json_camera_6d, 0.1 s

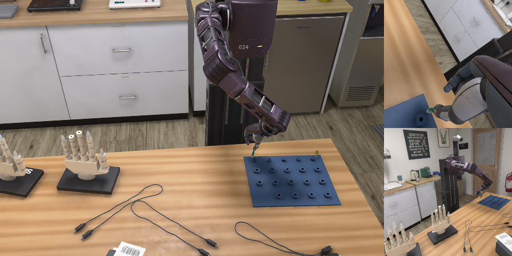R 221 65 1414, 0 77 64, -56 -53 64, 13, tips 12 22 104, 12 57 105, 6 36 62, -8 34 55, -18 33 50. Base. Camera 1877, 0 -77 -63
{"arm": {"position": [0.221, 0.065, 1.414], "rotation": [-0.826, 0.358, -0.435, -0.563, -0.529, 0.635], "gripper": 0.013, "thumb": [0.012, 0.022, 0.104], "index": [0.012, 0.057, 0.105], "middle": [0.006, 0.036, 0.062], "ring": [-0.008, 0.034, 0.055], "little": [-0.018, 0.033, 0.050]}, "base": [0.000, 0.000, 0.000]}

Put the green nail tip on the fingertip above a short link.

{"arm": {"position": [0.231, 0.068, 1.418], "rotation": [-0.780, 0.395, -0.486, -0.626, -0.494, 0.603], "gripper": 0.012, "thumb": [0.012, 0.022, 0.104], "index": [0.012, 0.057, 0.105], "middle": [0.006, 0.036, 0.062], "ring": [-0.008, 0.034, 0.055], "little": [-0.018, 0.033, 0.050]}, "base": [0.000, 0.000, 0.000]}
